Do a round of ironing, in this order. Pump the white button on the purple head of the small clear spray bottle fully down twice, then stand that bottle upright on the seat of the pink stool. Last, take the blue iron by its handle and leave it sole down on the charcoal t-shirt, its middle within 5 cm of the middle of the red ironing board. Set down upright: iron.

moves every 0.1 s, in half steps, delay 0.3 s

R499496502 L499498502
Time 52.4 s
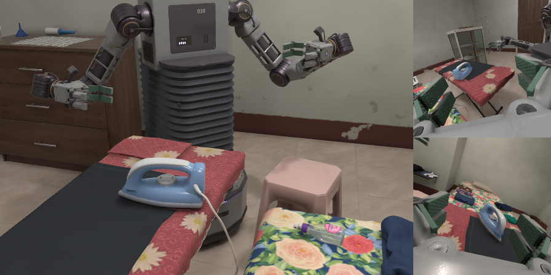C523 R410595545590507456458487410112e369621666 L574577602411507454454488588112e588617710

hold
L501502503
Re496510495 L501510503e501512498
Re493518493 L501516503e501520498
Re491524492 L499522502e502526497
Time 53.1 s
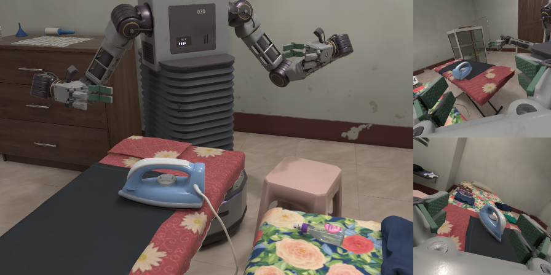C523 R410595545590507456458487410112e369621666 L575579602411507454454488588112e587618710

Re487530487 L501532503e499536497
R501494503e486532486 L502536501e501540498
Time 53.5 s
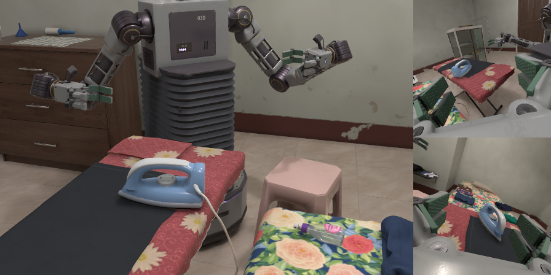C523 R410595545590507456458487410112e367626664 L574584602411507454454488588112e588624710

Re486536481 L499542502e500544500
R500496500e486534481 L499542502e500544500
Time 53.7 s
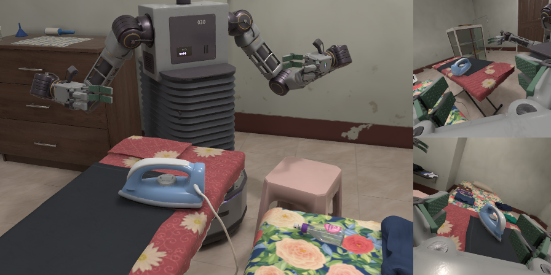C523 R410595545590508456458487410112e365629663 L575589602411507454454488588112e588629710

Re484532480 L501542503e498544499
Re486532481 L501542503e498542499
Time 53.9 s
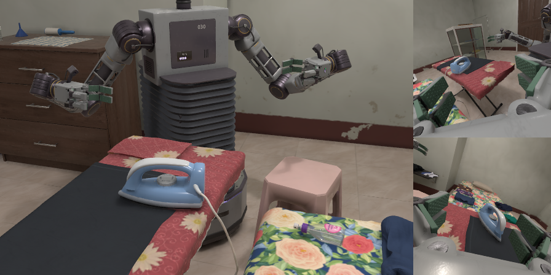C523 R410595545590508456458487410112e364633662 L574594602411507454454488588112e588633710

Re486530481 L499538502e501540498
Re486530481 L499536502e501540498
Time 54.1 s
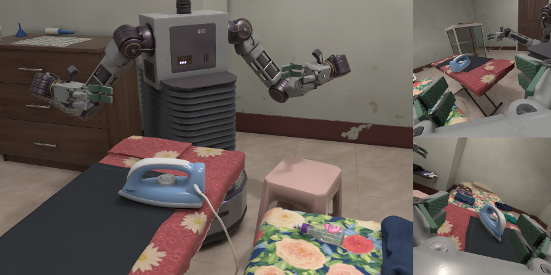C523 R410595545590507456458487410112e362637660 L574598602411507454454488588112e588638710

R501498503e486528481 L499532502e502538497
Re488524485 L501526503e502532497
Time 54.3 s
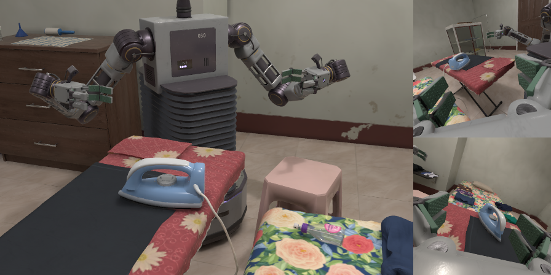C523 R410595545590507456458487410112e361640658 L575603602411507454454488588112e587642710

Re492518487 L501522503e501526498
Re493514488 L502518501e501520498
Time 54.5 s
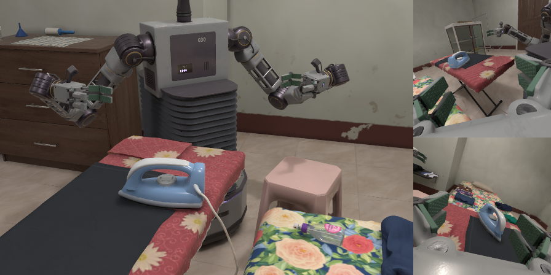C523 R410595545590507456458487410112e359643656 L574607602411507454454488588112e587646710

L500514500e501514498
L499508502e500510500
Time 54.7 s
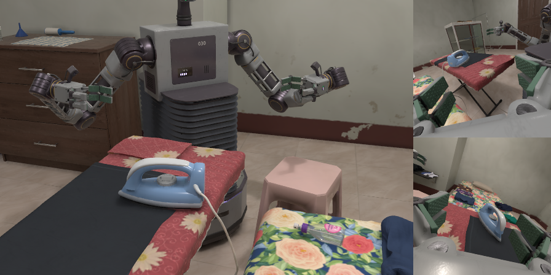C523 R410595545590507456458487410112e358646655 L574610602411507454454488588112e588650710

R499498502 L501502503
hold
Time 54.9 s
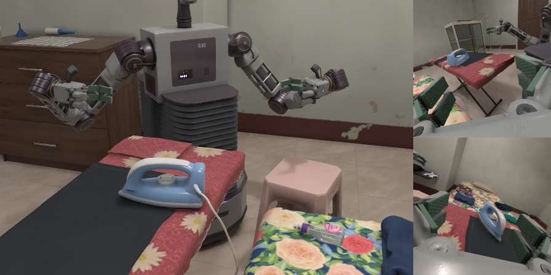C523 R410595545590507456458487410112e357647654 L575612602411507454454488588112e588652710

hold
hold
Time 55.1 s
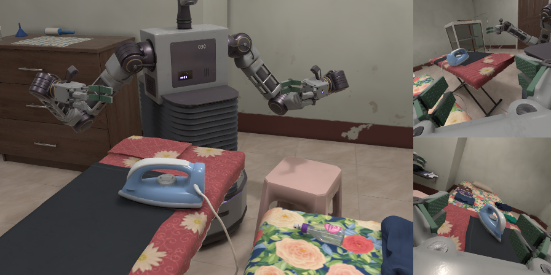C523 R410595545590507456458487410112e357648653 L574613602411507454454488588112e588653710

L497506493497502493500
L496514481495506482496
L492526461492510468500
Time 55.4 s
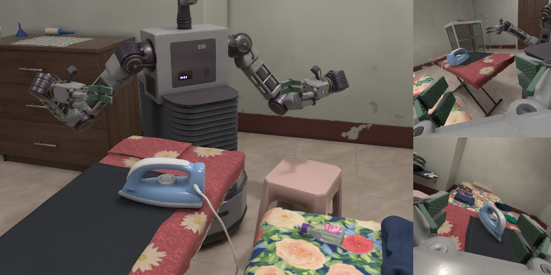C523 R410595545590507456458487410112e357648653 L575613602411507454454488588112e588653710

L491536446491514456493
L490544433488518446500
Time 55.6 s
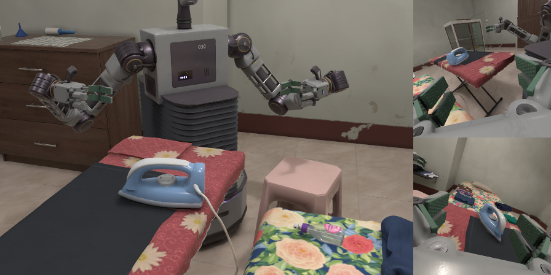C523 R410595545590507456458487410112e357648653 L574614601411509455454490588112e588653709

L491548431486518442496
L490550428485518440500
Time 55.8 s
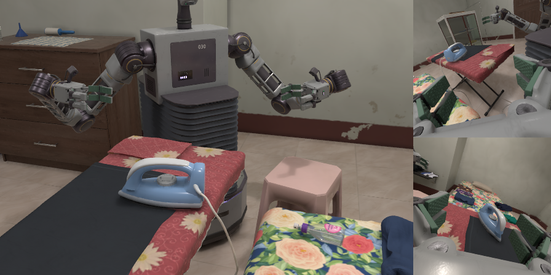C523 R410595545590507456457487410112e357648653 L573617596411519458457498590106e590651705

L490548428487518441496
L490548428487518441500
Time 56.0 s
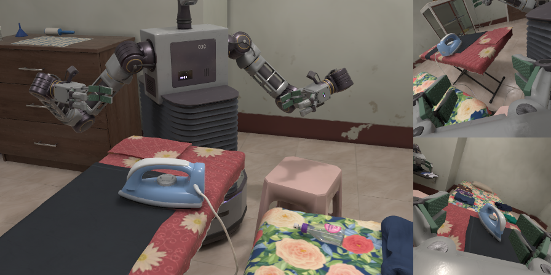C523 R410595545590507456457487410112e357648653 L572622589414535464465510593103e594647698

L491548427485518440496
L491548427484518441500
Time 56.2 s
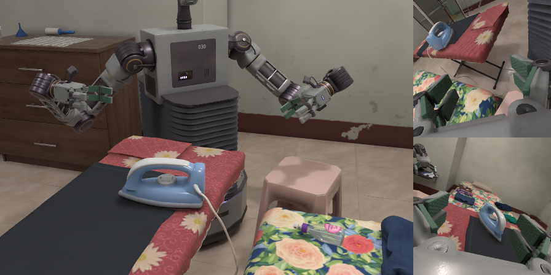C523 R410595545590507456457487410112e357648653 L571628581420551467475521594099e596642690

L491546427484518441496e489472437
L491548427485518440500e484474441
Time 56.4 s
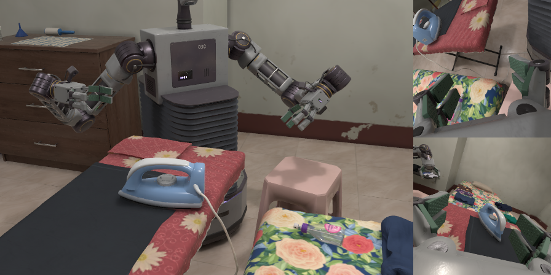C523 R410595545590507456457487410112e357648653 L570633574430565470487530595096e598638683

L491546424483518438497e483474443
L490546426484518441500e481474446
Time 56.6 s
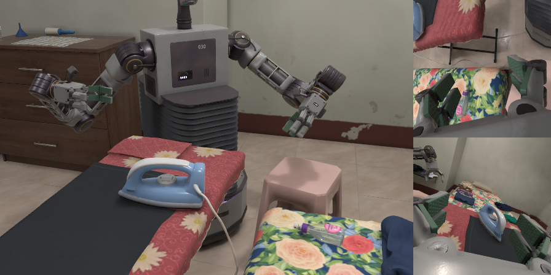C523 R410595545590507456457487410112e357648653 L570638566442576471501536593092e598634676

L490546426484518441496e477478448
L491544427484518441500e473480451
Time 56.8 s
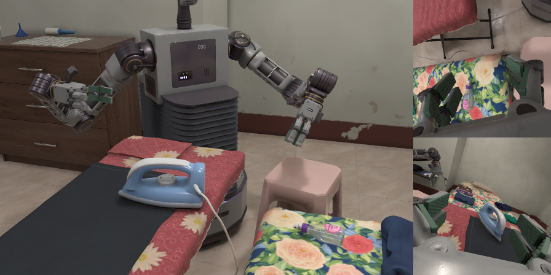C523 R410595545590507456457487410112e357649653 L569643558458586471515539591089e596631670

L491544427482518440500e467486452
L491544424482518440500
